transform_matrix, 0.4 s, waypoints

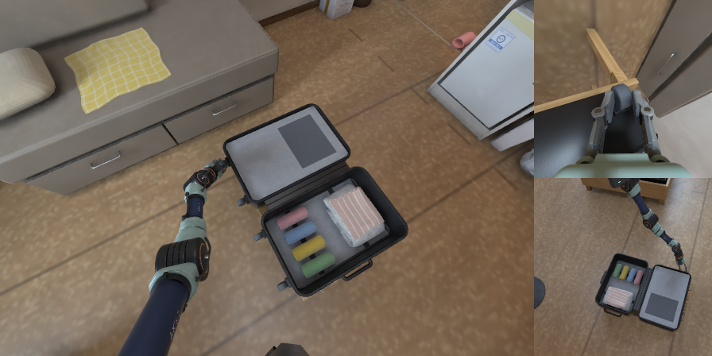R 345 477 352, 56 40 -73, -6 89 44, 29. Base. Camera 237 42 1210, 24 27 -93, 75 -66 0
matrix: -0.825 -0.055 0.562 0.345 0.209 0.894 0.396 0.477 -0.524 0.444 -0.726 0.352; gripper: 0.029
base: 0.000 0.000 0.000

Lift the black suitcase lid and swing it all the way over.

matrix: -0.828 -0.054 0.559 0.345 0.203 0.899 0.388 0.474 -0.523 0.435 -0.733 0.344; gripper: 0.000
